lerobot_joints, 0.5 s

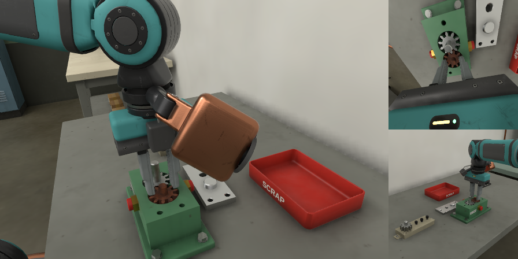R joints 43 -12 113 0 79 57, 404 -317 84, 0 0 -100, 98 -18 0, 28. Camera 279 -635 323, 47 78 -42, 84 -54 -7
{"j1.pos": 42.7, "j2.pos": -12.1, "j3.pos": 113.3, "j4.pos": 0.0, "j5.pos": 78.9, "j6.pos": 57.4, "grip.pos": 25}

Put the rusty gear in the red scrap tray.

{"j1.pos": 42.7, "j2.pos": -12.1, "j3.pos": 114.0, "j4.pos": 0.0, "j5.pos": 78.1, "j6.pos": 57.3, "grip.pos": 25}
